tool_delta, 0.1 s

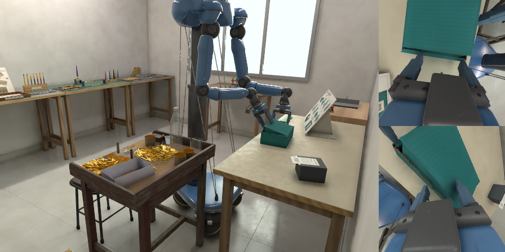R 515 494 1630, 50 82 -28, 43 -52 -74, 68. L 629 516 1723, -26 85 -45, -86 1 50, 90. Base. Camera 596, 1 30 95, 100 -2 0

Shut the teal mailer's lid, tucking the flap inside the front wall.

R497492508519490500499 L495501508499498499501 B500500500
